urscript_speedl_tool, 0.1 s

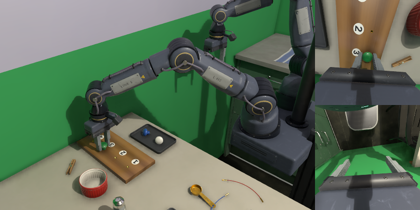R 257 524 1232, 0 100 0, -73 0 -68, 110. L -210 690 849, 0 100 -1, -64 -1 -77, 31. Camera 727, 0 52 85, 100 1 0

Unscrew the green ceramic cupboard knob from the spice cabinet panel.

speedl(in_tool([0.000, 0.000, 0.000, 0.00, 0.00, 0.00]), a=5) # right
rq_move(0) # right
speedl(in_tool([-0.005, 0.002, 0.000, 0.00, 0.02, -2.24]), a=5) # left
rq_move(196) # left
